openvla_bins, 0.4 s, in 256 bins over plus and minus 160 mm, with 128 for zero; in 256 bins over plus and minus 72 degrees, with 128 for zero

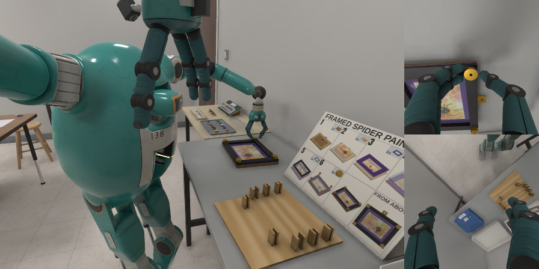R -34 -46 306, 0 93 37, 42 -34 84, 126, tips 0 -75 146, 12 74 147, -12 74 147. L 295 9 1217, 2 94 34, 100 -4 6, 29, tips 0 23 145, 12 -22 146, -12 -23 146. Base. Camera 1264, -1 -93 -37

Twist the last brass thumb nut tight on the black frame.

128 128 128 128 128 128 255 128 128 128 128 128 128 128 128 128 127 128 129 127 45 99 59 128 128 128 128 128 128 128 128 128 128 128 128
